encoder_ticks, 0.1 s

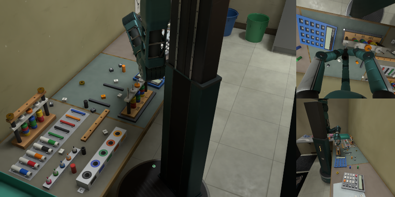R joints 107 -2 116 -37 -92 -125, -78 -275 207, -4 0 -100, 99 17 -4, 12, tips 0 -15 152, 12 7 151, -12 7 151. Torso joints 829. Base. Camera 654 757 1008, -45 -63 -63, -81 59 0
3262,2021,3369,1624,1005,626,12,0,-15,152,12,7,151,-12,7,151,829,0,0,2048

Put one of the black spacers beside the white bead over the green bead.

3253,2015,3358,1614,1019,643,0,0,-2,146,-2,-2,142,3,-3,142,829,0,0,2048
